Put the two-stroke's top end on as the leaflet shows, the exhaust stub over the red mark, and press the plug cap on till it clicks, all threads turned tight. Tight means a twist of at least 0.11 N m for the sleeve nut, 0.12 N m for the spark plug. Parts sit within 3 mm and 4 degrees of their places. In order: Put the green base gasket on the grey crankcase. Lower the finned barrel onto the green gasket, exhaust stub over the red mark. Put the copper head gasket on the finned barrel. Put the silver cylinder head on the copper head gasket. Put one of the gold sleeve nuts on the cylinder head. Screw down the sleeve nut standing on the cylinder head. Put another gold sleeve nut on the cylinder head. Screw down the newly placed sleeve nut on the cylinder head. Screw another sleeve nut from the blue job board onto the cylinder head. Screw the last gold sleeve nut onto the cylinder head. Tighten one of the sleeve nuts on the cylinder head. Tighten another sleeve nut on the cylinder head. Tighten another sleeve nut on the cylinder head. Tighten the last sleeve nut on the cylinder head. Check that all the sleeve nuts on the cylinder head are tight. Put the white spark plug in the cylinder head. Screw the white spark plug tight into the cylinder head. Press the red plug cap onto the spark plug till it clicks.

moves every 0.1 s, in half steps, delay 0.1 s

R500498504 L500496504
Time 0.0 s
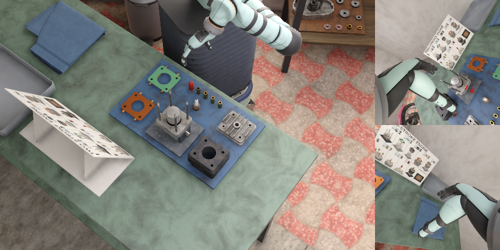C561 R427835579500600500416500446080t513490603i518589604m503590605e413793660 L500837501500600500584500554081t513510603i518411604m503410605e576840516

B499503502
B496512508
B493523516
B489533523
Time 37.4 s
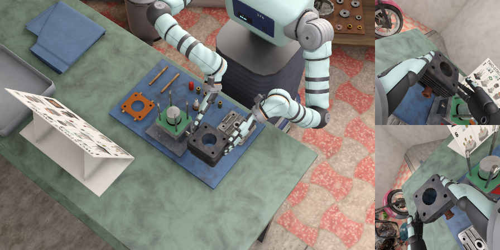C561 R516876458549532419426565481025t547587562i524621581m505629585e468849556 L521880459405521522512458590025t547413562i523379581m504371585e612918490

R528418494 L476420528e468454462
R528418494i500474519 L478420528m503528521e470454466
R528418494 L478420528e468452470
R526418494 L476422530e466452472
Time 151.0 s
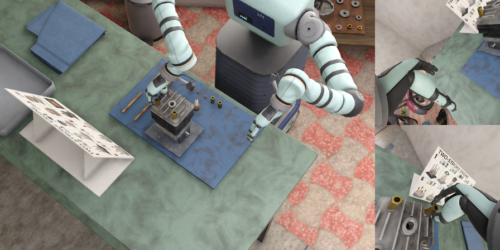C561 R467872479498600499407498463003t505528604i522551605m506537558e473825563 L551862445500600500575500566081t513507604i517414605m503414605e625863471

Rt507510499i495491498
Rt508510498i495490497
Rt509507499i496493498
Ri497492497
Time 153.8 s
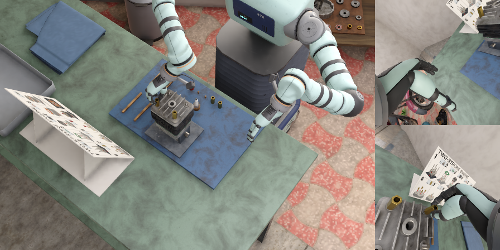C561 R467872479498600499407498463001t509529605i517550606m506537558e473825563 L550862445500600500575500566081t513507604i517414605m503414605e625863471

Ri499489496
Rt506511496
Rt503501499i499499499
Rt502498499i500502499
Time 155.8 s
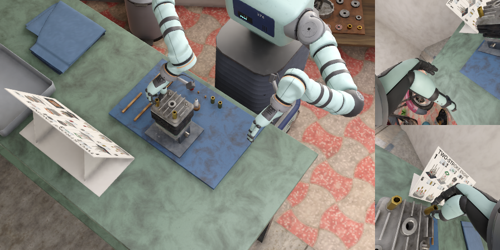C561 R467872479498600499407498463001t509530605i517550606m506537558e473825563 L550862445500600500575500566081t513507604i517414605m503414605e625863471

hold
Rt502502499i499498499
Rt501499499i499501499
Rt501497499i499503499
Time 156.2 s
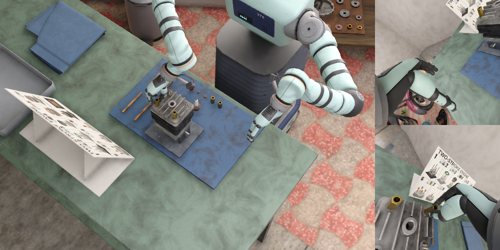C561 R467872479498600499407498463003t513528605i513551606m506537558e473825563 L550862445500600500575500566081t513507604i517414605m503414605e625863471

Rt499498499i501502499
R500498504t496500500i505500500
Rt491502500i508497500
Rt491505500i509495500
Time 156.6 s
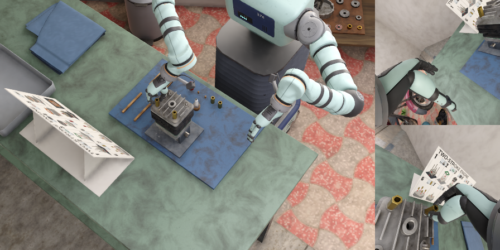C561 R467872479498600499407498463006t512526604i515553605m506537558e473825563 L551862445500600500575500566081t513507604i517414605m503414605e625863471

Rt494506500i505494500
Rt501507500i500493499
Rt506509499i496491498
Rt508510498i495490497
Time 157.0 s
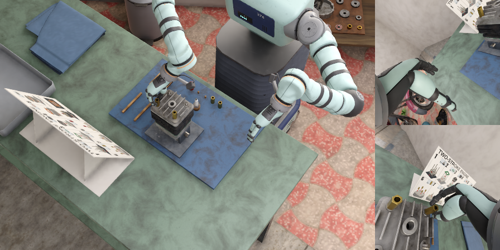C561 R467872479498600499407498463000t503531604i523547605m506537558e473825563 L551862445500600500575500566081t513507604i517414605m503414605e625863471

Rt509507499i496493498
Ri497493497
Rt509507498i497492497
Ri497491496
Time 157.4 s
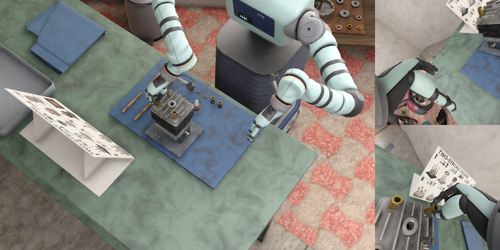C561 R467872479498600499407498463000t506531605i520548606m506537558e473825563 L551862445500600500575500566081t513507604i517414605m503414605e625863471

Rt508509497i497491496
hold
Rt507511496i498490496
Rt507511496
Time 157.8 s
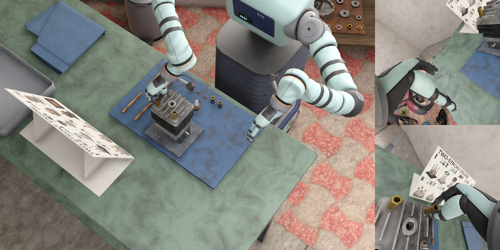C561 R467872479498600499407498463001t509529605i516550606m506537558e473825563 L550862445500600500575500566081t513507604i517414605m503414605e625863471

hold
Rt503500499i499499499
Rt502497499i499502499
Rt501498499i500502499
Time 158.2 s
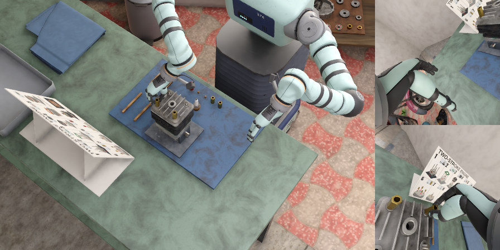C561 R467872479498600499407498463004t513528604i513551605m506537558e473825563 L550862445500600500575500566081t513507604i517414605m503414605e625863471

Rt497499499i503501499
Rt492501500i507499500
Rt490504500i509496500
Rt493505500i507495500
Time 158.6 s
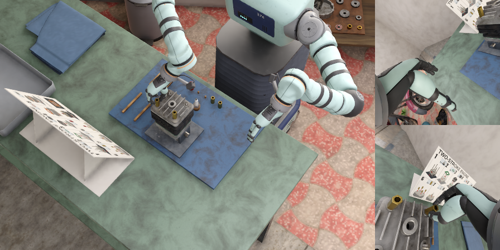C561 R467872479498600499407498463006t510526604i516553605m506537558e473825563 L551862445500600500575500566081t513507604i517414605m503414605e625863471

Rt498507500i502494499
Rt504509499i497492498
Rt508510498i495490497
Rt509507499i496492498
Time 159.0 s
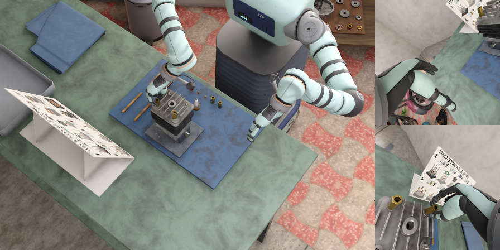C561 R467872479498600499407498463000t504532604i522547604m506537558e473825563 L551862445500600500575500566081t513507604i517414605m503414605e625863471

hold
Rt509507498i497492497
hold
Rt508509497i496491496
